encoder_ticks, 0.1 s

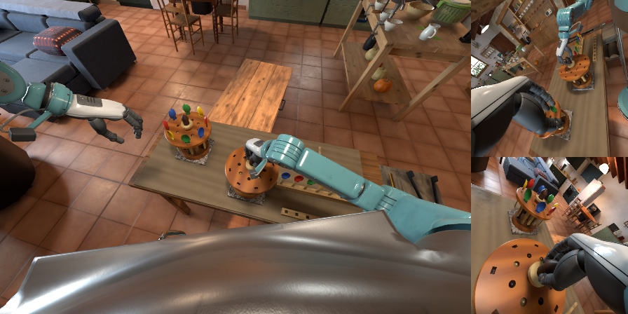R joints 21 32 -50 121 13 -77 41, 384 -111 254, 0 1 -100, 95 30 0, 20, tips 14 30 124, 22 65 125, 4 64 125. L joints 44 60 -34 112 91 -76 -28, 407 249 425, 0 0 -100, -39 92 0, 28, tips 15 -25 125, 22 -68 126, 4 -68 125. Torso joints 520. Base. Camera 86 -9 782, 52 -7 -85, -13 -99 0
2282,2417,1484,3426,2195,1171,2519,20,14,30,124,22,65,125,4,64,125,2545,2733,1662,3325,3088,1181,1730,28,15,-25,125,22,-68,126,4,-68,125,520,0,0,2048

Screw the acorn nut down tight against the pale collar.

2249,2284,1495,3398,1983,972,2718,5,16,43,120,21,57,123,4,61,123,2545,2733,1661,3324,3088,1180,1730,28,15,-24,125,21,-68,126,4,-68,125,520,0,0,2048
